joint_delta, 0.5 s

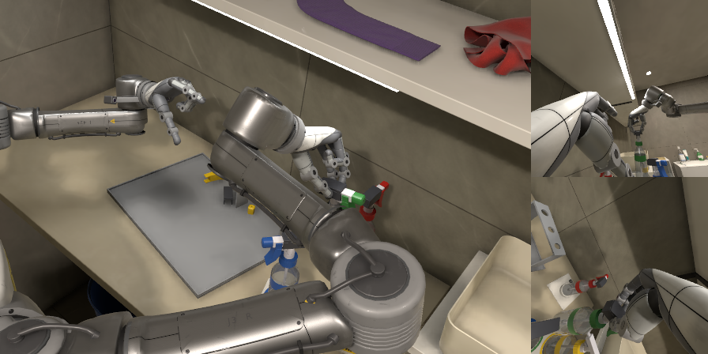R joints 94 54 -76 122 50 -96 59, 663 -148 353, 25 -49 -84, 95 29 11, 16, tips 16 33 134, 22 66 135, 4 65 135, -11 47 60. L joints 34 57 -35 86 -2 61 100, 603 219 308, -11 -96 -27, -36 29 -89, 74, tips 9 10 133, 16 -113 134, 7 -47 81, -11 -43 72. Torso joints 714. Base. Camera 29 -606 976, 55 55 -63, 76 -65 10

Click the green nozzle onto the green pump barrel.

R441501495474545443643485t504547475i499475489m501477488r500500500 L499500500500500501499501t500501500i500500501m500500500r500500500 T501 B500500500
